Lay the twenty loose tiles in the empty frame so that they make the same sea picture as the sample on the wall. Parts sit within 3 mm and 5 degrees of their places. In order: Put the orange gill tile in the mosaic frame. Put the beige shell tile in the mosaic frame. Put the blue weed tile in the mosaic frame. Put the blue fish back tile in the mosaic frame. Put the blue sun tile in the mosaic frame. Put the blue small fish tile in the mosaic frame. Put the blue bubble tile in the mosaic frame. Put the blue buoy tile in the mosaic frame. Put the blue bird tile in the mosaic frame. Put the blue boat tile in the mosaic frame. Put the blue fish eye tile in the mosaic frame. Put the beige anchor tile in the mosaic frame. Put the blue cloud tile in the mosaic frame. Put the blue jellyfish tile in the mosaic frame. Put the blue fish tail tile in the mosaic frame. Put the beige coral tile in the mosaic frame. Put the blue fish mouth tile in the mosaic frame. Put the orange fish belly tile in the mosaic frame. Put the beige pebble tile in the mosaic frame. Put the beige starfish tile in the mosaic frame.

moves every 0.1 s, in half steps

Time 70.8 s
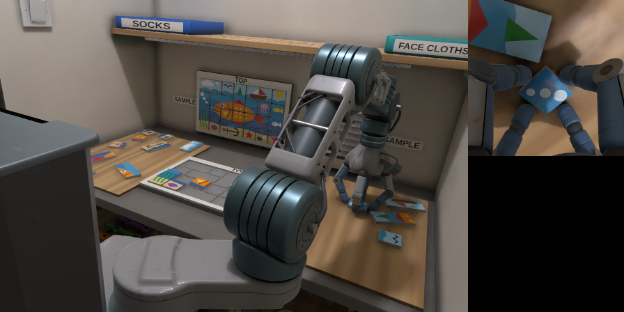C522 R589609448500600500412500548050t500465657i534500658m500534658r466500657e548521394

Rt500504500i495500500m500495500r505500500
Rt500504500i495500500m500495500r505500500
Rt500502500i499500500m500499500r500500499
Rt500505498i490500496m500490496r510500496
R500498500t500511495i480500491m500481491r519500491
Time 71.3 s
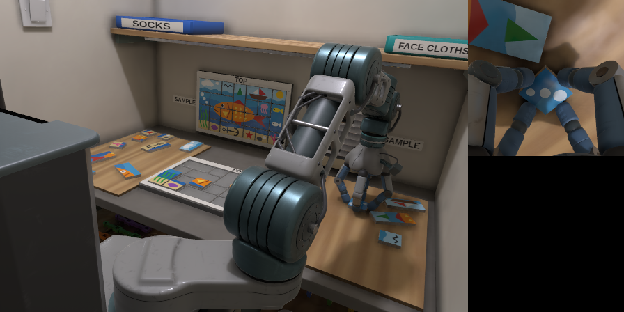C522 R589609448500600500412500548042t500469657i531500658m500530657r470500657e548521394

Rt500516493i474500488m500475488r525500489
R500496500t500513494i477500489m500478490r523500490
R500500500t500507497i484500493m500486494r515500494
R500496500t500508497i483500492m500485493r516500493
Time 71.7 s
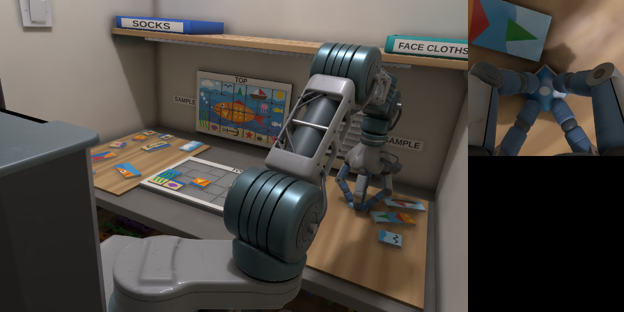C522 R589608448500600500412500548028t500475654i524500655m500522655r477500655e548521394

R500492500i482500491m500484492r517500492
R500488500t500509496r518500491
R498482501500502500500m500483492
R492470503500504500500
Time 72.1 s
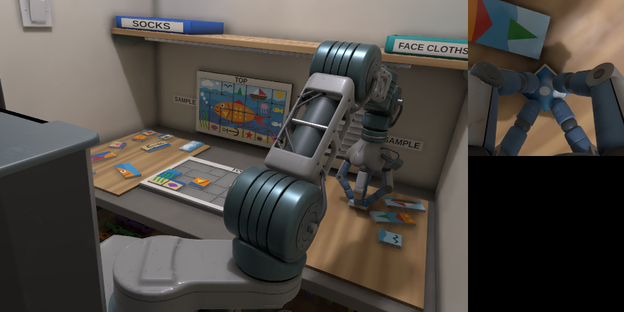C522 R589605448500600500413500549028t500475655i524500655m500522655r477500655e548520393

R478466507500512500500
R455474514500522500500
R426488522500532500500
R401496532500538500500
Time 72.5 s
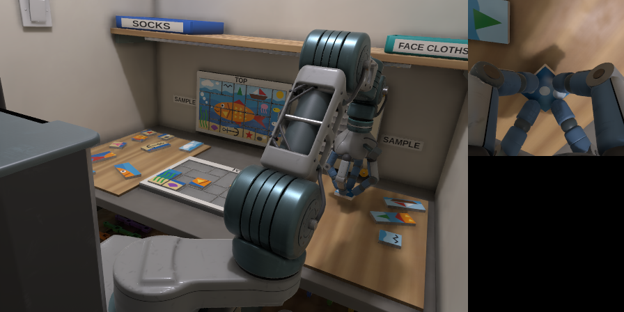C522 R578601452500600500423500564028t500475655i524500655m500522655r477500655e543516393

R383498538500542500500
R374498540498542501500e450486511
R370498541498544501500
R368500539500544500500
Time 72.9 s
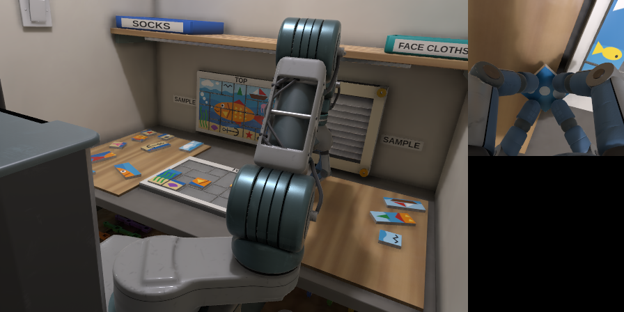C522 R551600460500600500447500585028t500475655i524500655m500522655r477500655e532512395

R368500542500544500500
R368500542501544502500
R370500541500544503500
R370500541500544503500
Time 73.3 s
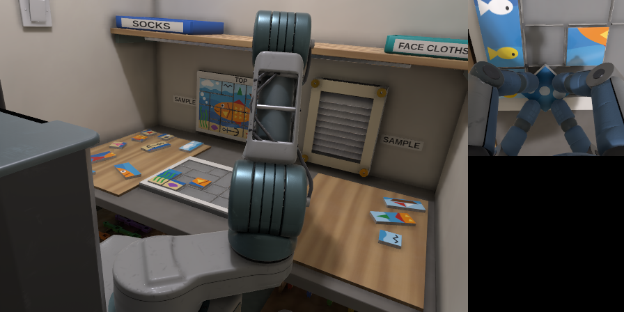C522 R524600469500600500476500597028t500475655i524500655m500522655r477500655e520510401

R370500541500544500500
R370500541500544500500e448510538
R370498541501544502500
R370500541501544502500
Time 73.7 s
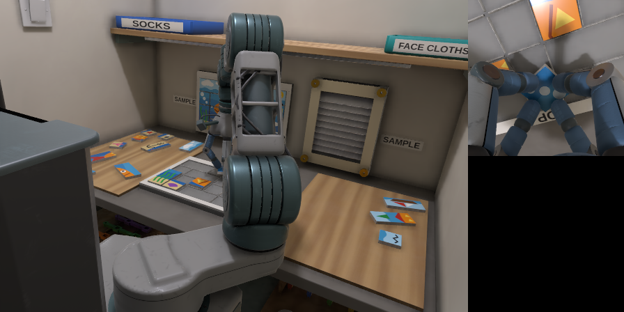C522 R496600477500600500507500600028t500475655i524500655m500522655r477500655e509511409

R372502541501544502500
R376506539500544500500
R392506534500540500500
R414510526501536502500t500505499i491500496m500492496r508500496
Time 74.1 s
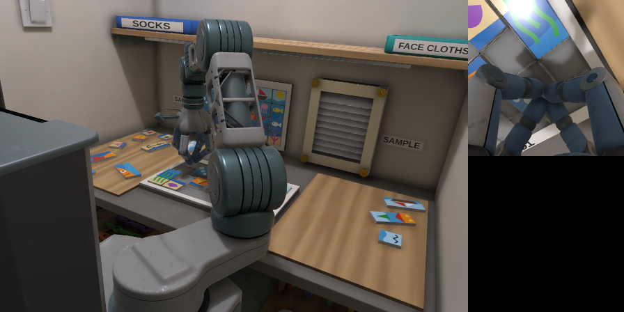C522 R472602485500600499536500593008t500484651i511500649m500511650r490500649e496514419

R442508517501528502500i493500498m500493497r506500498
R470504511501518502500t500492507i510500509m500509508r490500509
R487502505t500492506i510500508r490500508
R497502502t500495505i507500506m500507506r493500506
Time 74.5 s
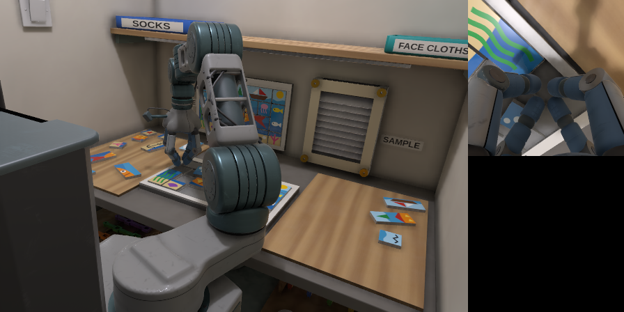C522 R466603487500600500547500588020t500478656i517500656m500517656r482500656e491516423

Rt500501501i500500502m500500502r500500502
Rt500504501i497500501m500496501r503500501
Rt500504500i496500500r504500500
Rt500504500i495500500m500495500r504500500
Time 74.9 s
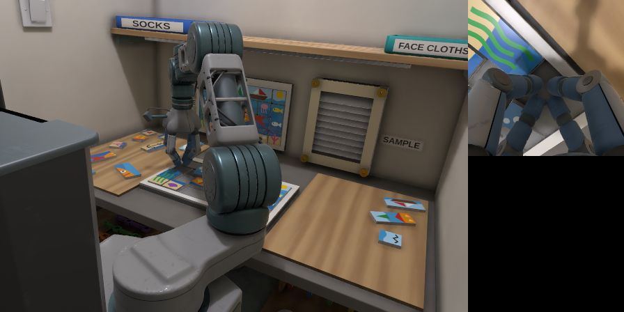C522 R466603487500600500546500589014t500482657i515500657m500515658r485500657e491516423

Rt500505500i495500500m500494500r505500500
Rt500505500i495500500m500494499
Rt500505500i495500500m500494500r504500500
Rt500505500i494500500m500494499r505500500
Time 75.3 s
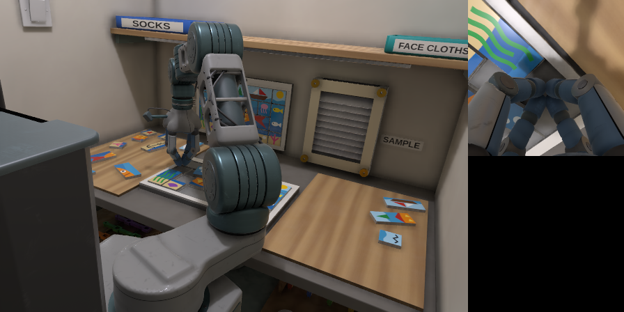C522 R466603487500600500546500589005t500487658i512500658m500511659r488500658e491516423

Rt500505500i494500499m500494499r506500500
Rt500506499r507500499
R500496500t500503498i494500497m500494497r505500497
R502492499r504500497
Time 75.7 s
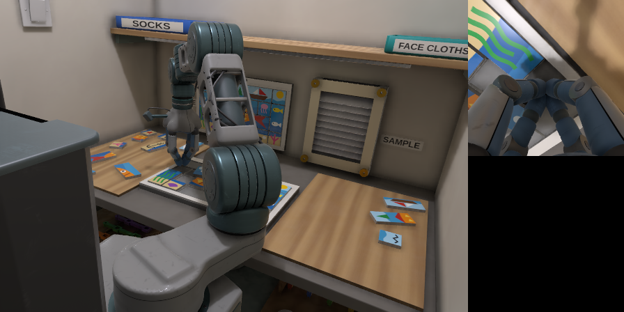C522 R466602487500600500546500589004t500488658i511500659m500511660r489500659e491516423

R508490497502498499500t500493499i505500498m500505498r494500498
R521490491503494498500t500481500i519500499m500519499r481500499
R543494484506486495500t500476501i524500499m500524499r475500499
R558498477509478495500t500481499i522500499m500522499
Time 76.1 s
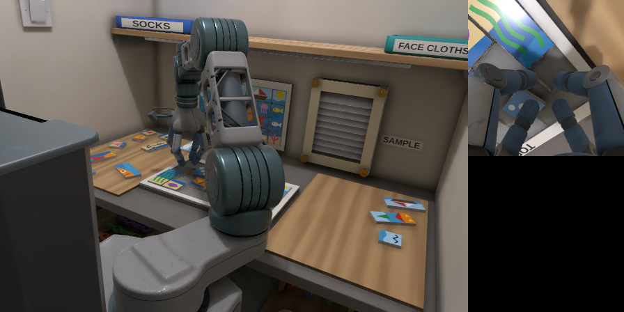C522 R472601485502600503540496592040t500469659i528500658m500528658r471500658e493514419

R564500475509476495500t500490499i513500499m500513499
R557500478508480494500t500497499
R539502485506486495500
R519502492
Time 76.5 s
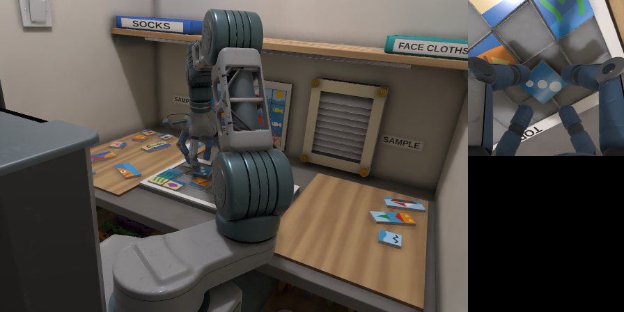C522 R482601481504599509528490596055t500463657i537500657m500537658r463500658e499510411

hold
hold
R500500500
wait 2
R499506498
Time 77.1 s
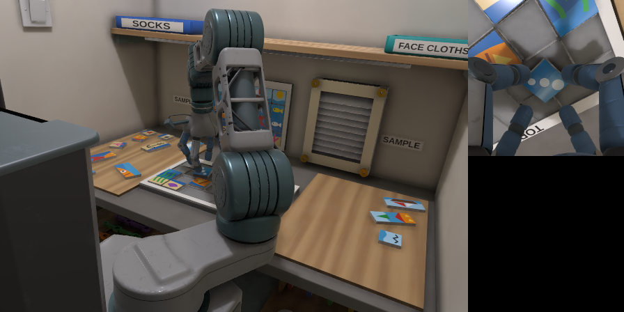C522 R483601481504599509528490596055t500463657i537500657m500537658r463500658e500510411

R499514498502498499500
R499520498
R499518498t500503500i497500500m500496500r504500500
R500514500t500505500i495500500m500495500r505500500
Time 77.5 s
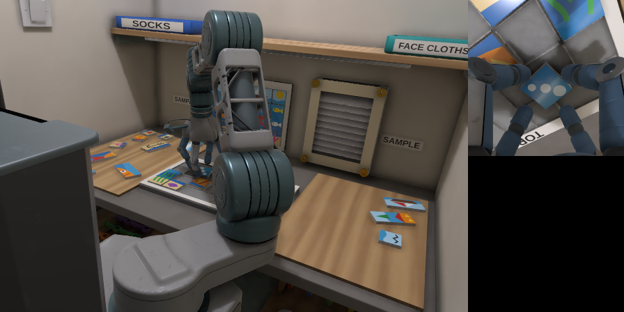C522 R482605481504599510527489596054t500464657i537500657m500537658r464500658e499511411

R498510501m500495500r505500500e501510502
R500506500t500505500i495500500m500495500r505500500
Rt500505500i495500500m500495500r505500500
Rt500505500i495500500m500495500r505500500
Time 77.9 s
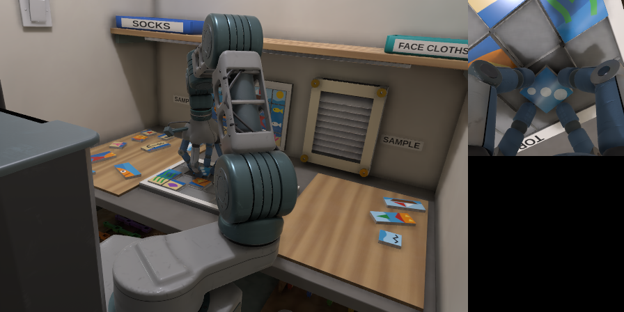C522 R482606481504599510527489596042t500470657i531500657m500531658r470500658e499512411

Rt500505500i495500500m500495500r505500500
Rt500502499i498500499m500496499r503500499
Rt500505498i493500497m500491496r508500496
Rt500504498
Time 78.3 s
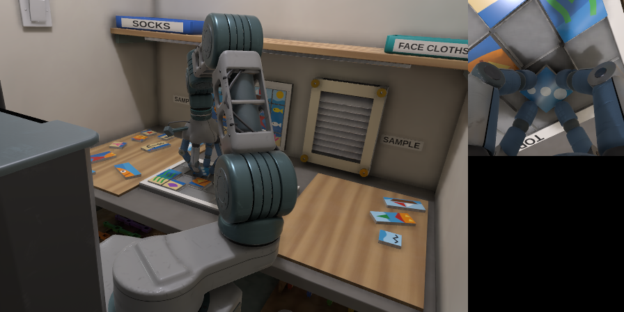C522 R482606481504599510527489596036t500473657i528500657m500528658r473500657e499512411

R500500500t500505499i492500498m500491497r508500497
R500498500t500504499i494500498m500493498r506500498
R501496502t500504499i494500498m500493498r507500498
R501494502t500504498i493500497m500492497r508500497
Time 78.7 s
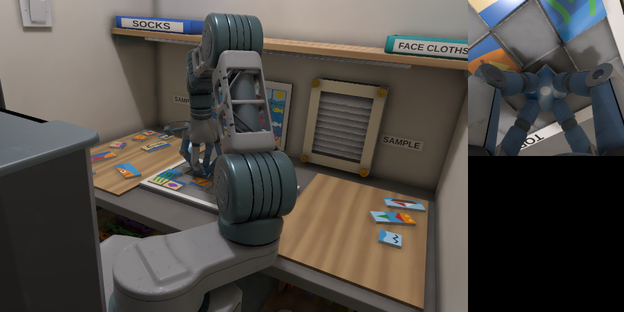C522 R482605481504599510527489596028t500477656i524500656m500523656r477500655e500512411

R500492500t500505498i491500496m500491496r509500497
R500488500i490500496m500490496r510500496
R497482500t500506497i489500495m500488495r511500495
R492476503497504500500t500507497i488500495r513500495
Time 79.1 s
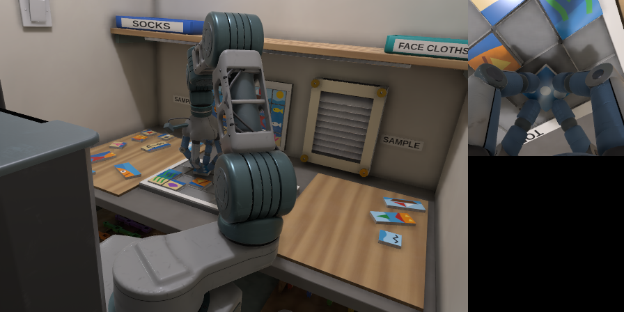C522 R482603481504599510527489596028t500477656i524500656m500523656r477500656e500511411

R481476508496508501500t500508496i487500494m500486493r514500494
R460486516494514505500t500509496i485500493m500485493r515500493
R442498520492520506500t500510496i484500493m500484492r516500492
R436510525489524506500t500510495i483500492m500483491r517500491
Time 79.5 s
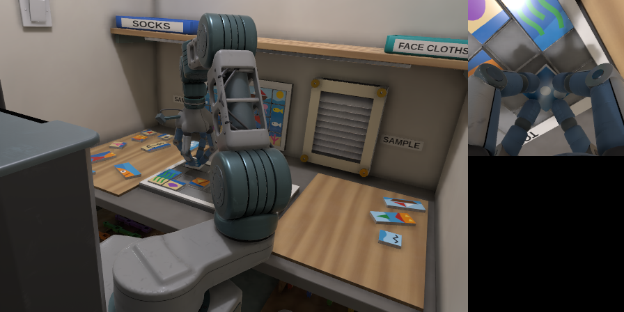C522 R475600483502600505536494593027t500477656i524500656m500523656r477500656e496513415

R443516522489522506500t500511495i482500492m500481491r518500491
R463514514494514505500t500512494i481500490m500480490r519500490
R482508506i480500490m500480489r520500489
R494504502500502500500
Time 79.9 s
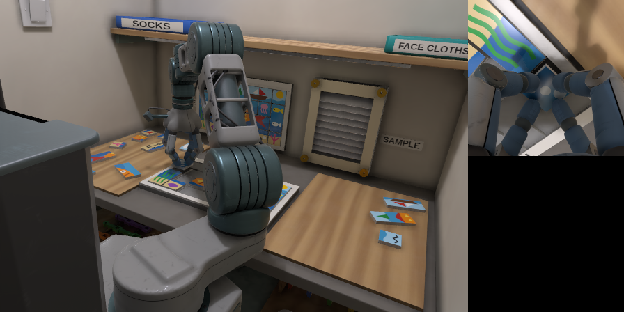C522 R466602486500600500546500589027t500477656i523500656m500523656r477500656e491516422

R498502501500502500500
hold
hold
R500504500
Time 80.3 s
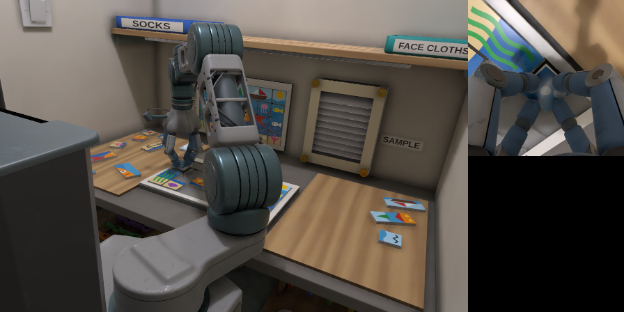C522 R466603487500600500547500588027t500477656i523500656m500523656r477500656e491516423

R500510500
R502512499
R502510499r520500490
R500508500t500506497i488500494m500488494r512500494
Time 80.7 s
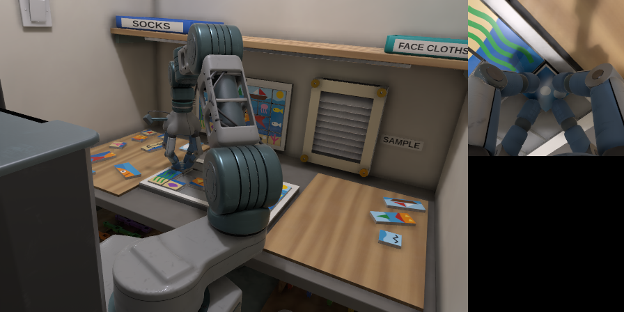C522 R466605487500600500547500588027t500477656i523500656m500523656r477500656e491517423

R500506500t500495500i502500499m500502499r498500499
R500500500t500487501i512500501m500513501r487500501
R502496499t500486502i514500502m500515502r485500502
Ri513500502m500513502
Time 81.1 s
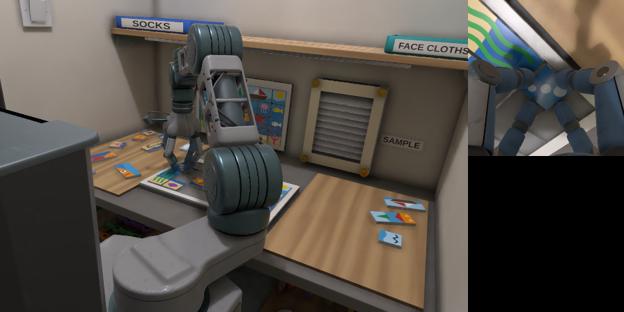C522 R466605487500600500547500588046t500466657i531500656m500531657r469500656e491517423

Ri506500501r494500501
Rt500499500m500502500
hold
hold
R500496500t500488500i512500500m500512500r488500500
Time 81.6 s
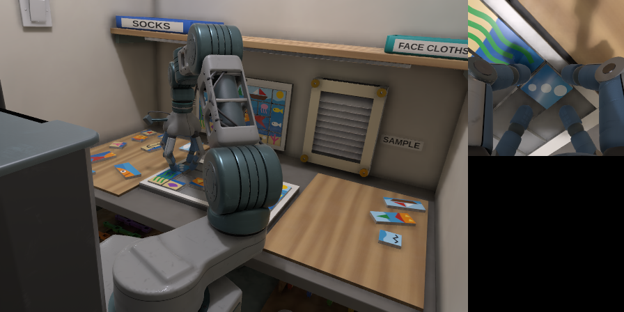C522 R466605487500600500547500588056t500463657i537500657m500537658r463500657e491517423

R500492500t500486500i515500500m500514500r485500500
R503486498500498500500i513500500m500513500r487500500
R512482496500494500500
R535484486500488500500
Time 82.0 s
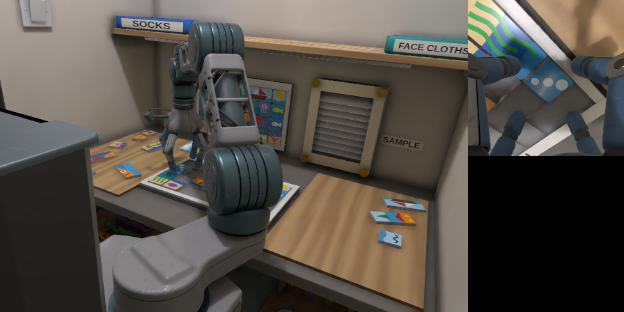C522 R468602486500600500544500590083t500449657i551500657m500551658r449500658e492516422

R558490477500480500500
R590494465500474500500
R612498458500470500500
R627498451500468500500
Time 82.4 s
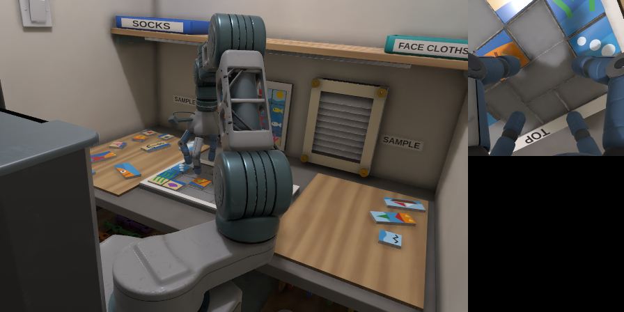C522 R487601479500600501526500597084t500449657i551500657m500551658r449500658e501512414

R631500451500468500500e567490443
R633500449498468501500
R635500448497468500500
R633498449499468498500
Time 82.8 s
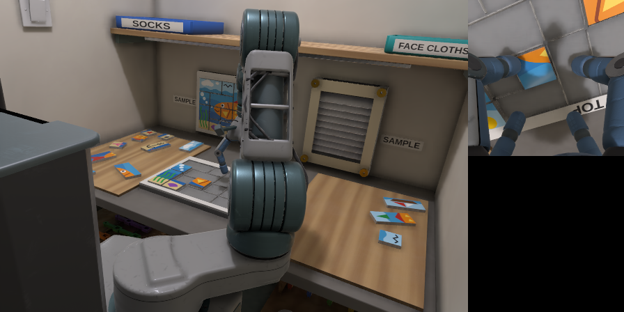C522 R515601468500600500503500600084t500449657i551500657m500551658r449500658e515510402

R633500449499468498500
R635500448500468500500
R636500450500468500500
R633500449499468498500
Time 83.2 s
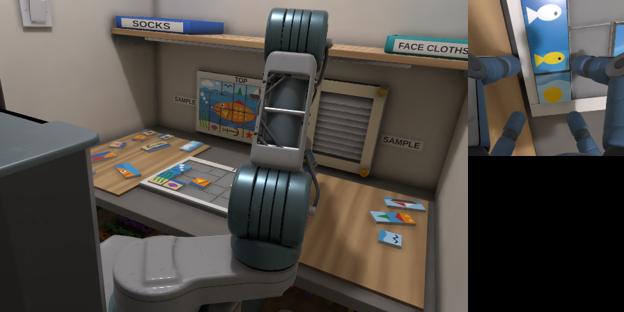C522 R544601457499600500480500598084t500449657i551500657m500551658r449500658e526509393

R633500449499468498500
R633500449499468498500
R635500448500468500500e554518475
R633500449502466499500e557524478
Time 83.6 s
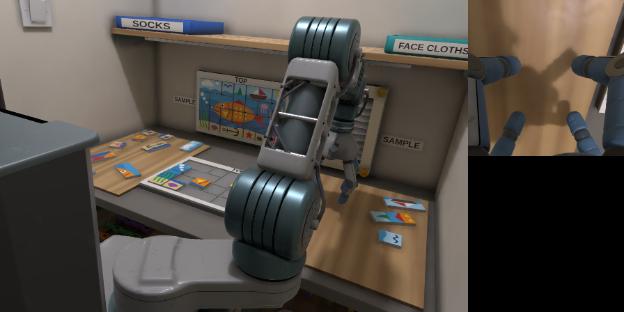C522 R572601447499600500457500590084t500449657i551500657m500551658r449500658e537511389

R633502449500466497500e556526484
R628504453499468498500
R620508455499470498500
R600512462502472499500
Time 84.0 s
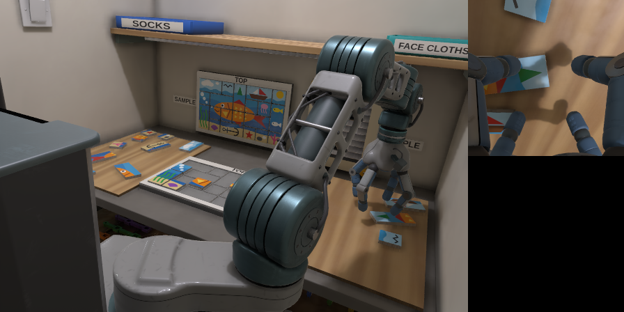C522 R598602437499600500438500578084t500449657i551500657m500551658r449500658e549517386

R575514472502476499500
R543510484500484497500
R521506494500490497500
hold
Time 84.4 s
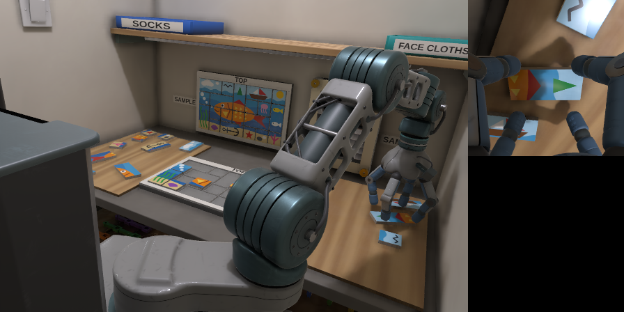C522 R606604434500600500429500571084t500449657i551500657m500551658r449500658e555521386

R503500500
hold
hold
hold
R499508498
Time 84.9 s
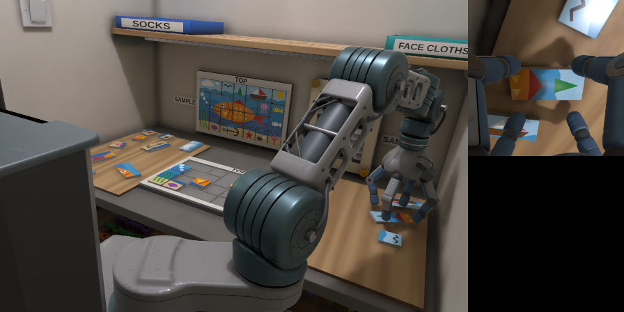C522 R606604434500600500429500571084t500449657i551500657m500551658r449500658e555521386

R499516498
R499520498
R498518501t500505500i495500500m500495500r505500500
R498514501
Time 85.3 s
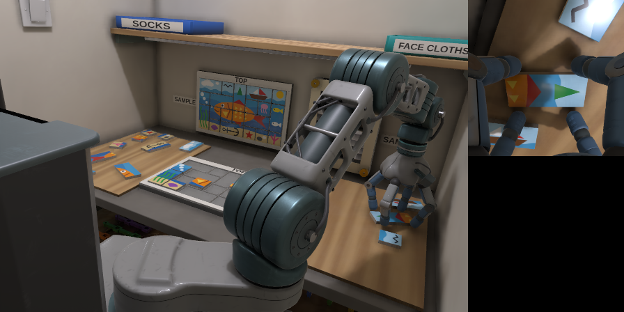C522 R606608434500600500430500571080t500451658i550500657m500550658r450500658e555522386

R500510500t500505500i495500500m500495500r505500500
Rt500505500i495500500m500495500r505500500
Rt500505500i495500500m500495500r505500500
Rt500505500i495500500m500494500r505500500
Rt500501500i499500500m500498500r502500500
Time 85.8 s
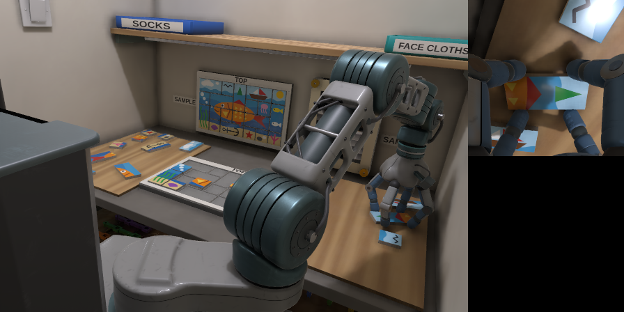C522 R606609434500600500430500571069t500456658i544500658m500545658r455500658e556522387

Rt500507498i490500497m500489497r511500497
Rt500513496i480500494m500480494r521500494
R500498500t500517494i474500491m500474491r527500491
R500498500t500514496i478500493m500477493r523500493
R500502500t500512497i481500494r519500494
R500500500i480500493m500480493r520500493
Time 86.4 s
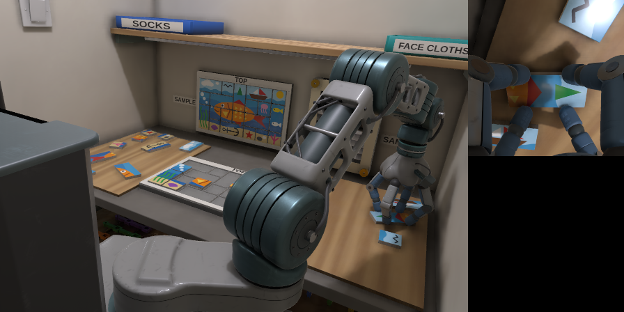C522 R606608434500600500430500571056t500463656i538500656m500537656r463500656e555522386

R500496500t500513496i479500493m500479493r521500493
R500492500i478500492m500479492r521500492
R500488500
R496480501498502501500
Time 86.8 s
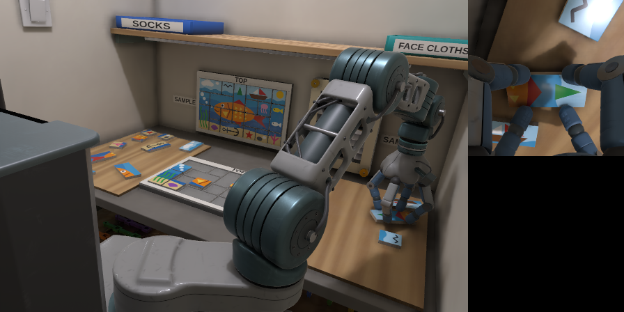C522 R606606434500600500430500571056t500463656i538500656m500537656r463500656e555522386

R492470503498506501500
R479466509500516500500
R460474516500532500500
R433486527500546500500
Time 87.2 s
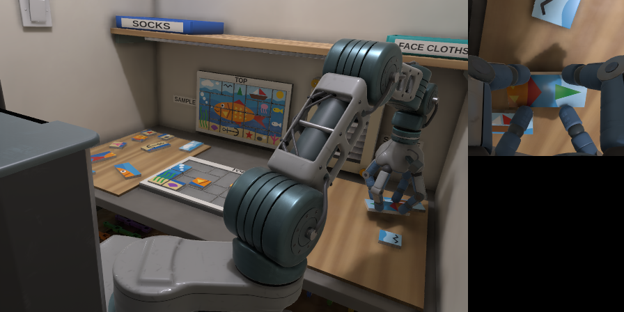C522 R600601436500600500442500582056t500463656i538500656m500537656r463500656e552518386

R406496538500556500500e454474503
R388498545500562500500e447474503
R380498545500566500500
R377498548500566500500
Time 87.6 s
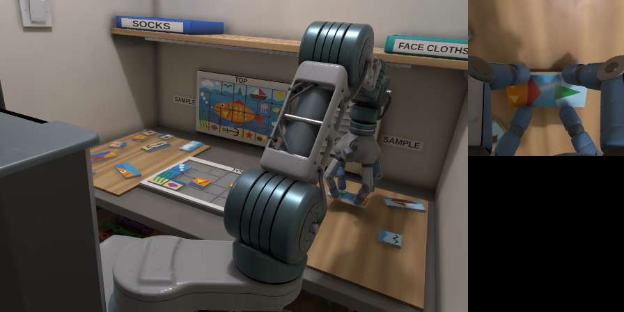C522 R577601445501600500484500599056t500463656i538500656m500537656r463500656e541513387

R374500550500564503500
R376500549500564503500
R376500549500564503500
R377498550500566500500
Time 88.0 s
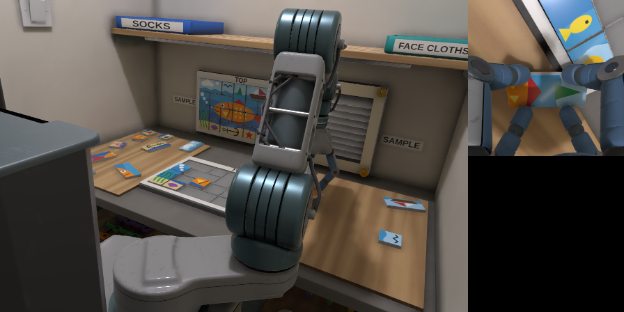C522 R551601455500600500530500595056t500463656i538500656m500537656r463500656e530509391

R377498550500566500500
R377500548501564502500e458500528
R377500548501564502500
R379502546501566502500
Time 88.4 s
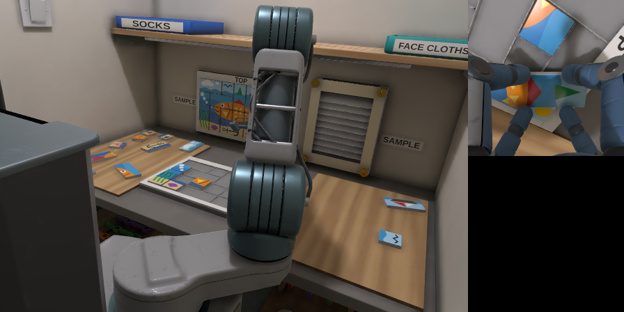C522 R525600465500600500570500572056t500463656i538500656m500537656r463500656e520508398

R383504548500566500500
R398508542500560500500
R419508533501554502500
R445508520501542502500
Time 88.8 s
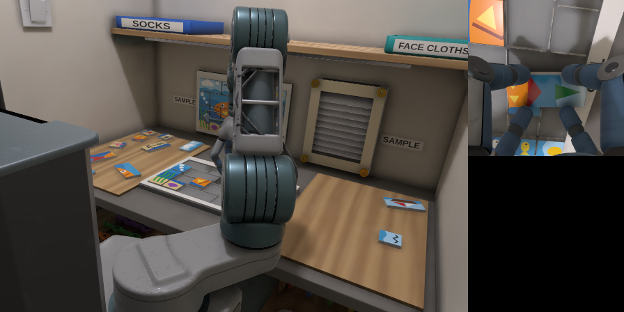C522 R505602473500600500593500537056t500463656i538500656m500537656r463500656e511509406

R470506511501524502500
R489502506501510502500
R498500501500504500500
hold
